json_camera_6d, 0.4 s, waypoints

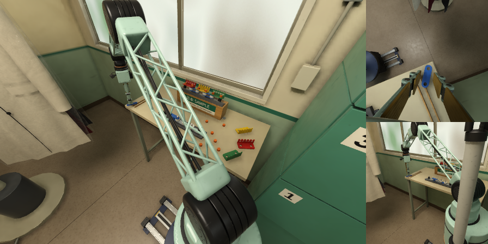R -422 -178 1102, 0 78 62, -36 -58 73, 44. Base. Camera 665, 0 -74 -68
{"arm": {"position": [-0.422, -0.178, 1.102], "rotation": [-0.932, 0.223, -0.286, -0.363, -0.583, 0.727], "gripper": 0.044}, "base": [0.000, 0.000, 0.000]}

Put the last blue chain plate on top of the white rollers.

{"arm": {"position": [-0.418, -0.165, 1.117], "rotation": [-0.951, 0.270, -0.151, -0.286, -0.583, 0.761], "gripper": 0.044}, "base": [0.000, 0.000, 0.000]}
